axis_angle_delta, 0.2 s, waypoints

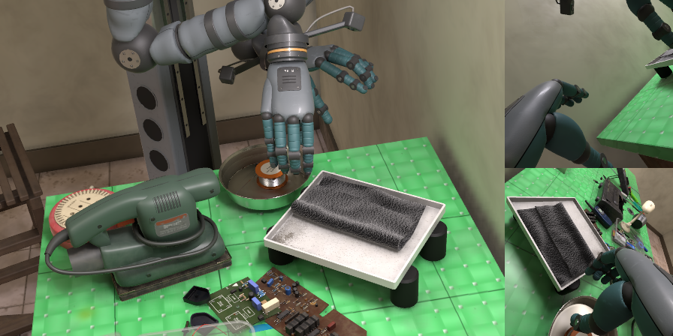R 339 -164 105, 1 -1 -100, 58 -82 1, 62, tips 15 8 124, 21 85 125, 4 85 125, -12 86 122, -28 88 109. L 288 31 70, 75 0 -66, -66 0 -75, 96, tips 15 12 123, 21 -106 124, 4 -106 125, -13 -107 122, -28 -104 102. Camera 965 -996 841, -53 61 -59, 79 60 -10

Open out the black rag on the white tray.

right position: 3.5 -0.7 0.2; rotation: -0.07 -0.02 -1.00 8.9; gripper: 6.2; thumb: 0.0 0.0 0.0; index: 0.0 0.0 0.0; middle: 0.0 0.0 0.0; ring: 0.0 0.0 0.0; little: 0.0 0.0 0.0
left position: 0.0 0.0 0.0; rotation: 0.90 -0.33 -0.27 0.1
